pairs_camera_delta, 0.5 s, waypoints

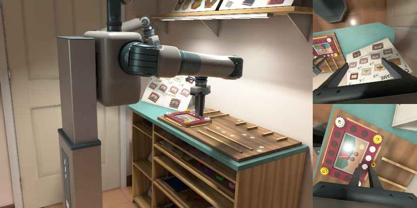R 244 60 1694, -2 97 25, 71 -16 68, 26. L 0 -274 1909, 25 89 38, -49 -22 84, 128. Base. Camera 524, 2 -97 -25

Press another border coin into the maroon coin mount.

R: position x=+0 y=-5 z=-1 grip=-1 | L: position x=+0 y=+0 z=+0 | base forward=+0 left=+0 turn_left=+0.0
